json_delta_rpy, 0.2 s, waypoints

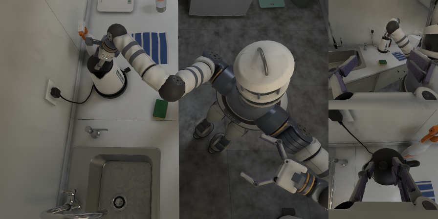R 362 -566 259, 35 -40 -85, -74 -68 1, 46. L 253 119 402, 22 -96 -20, -93 -26 25, 120. Camera 498 -12 1104, -21 -22 -95, -72 70 -1

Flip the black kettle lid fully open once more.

{"right": {"position": {"x": 1.8, "y": -2.5, "z": -4.6}, "rotation": {"roll": -0.2, "pitch": -0.1, "yaw": 0.0}}, "left": {"position": {"x": 0.0, "y": -0.1, "z": 0.0}}}
